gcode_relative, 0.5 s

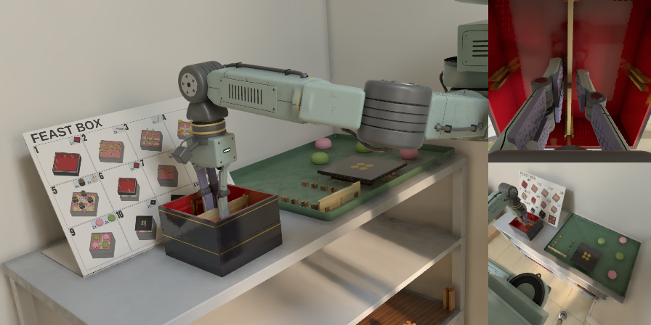R 551 410 89, 0 0 -100, -100 -4 0, 14. Base. Camera -222 1027 458, 71 -64 -28, -69 -72 -10

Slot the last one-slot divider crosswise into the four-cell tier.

G91 G1 X-2.2 Y-10.1 Z37.0 A0.0 B0.0 C0.0 S17.0
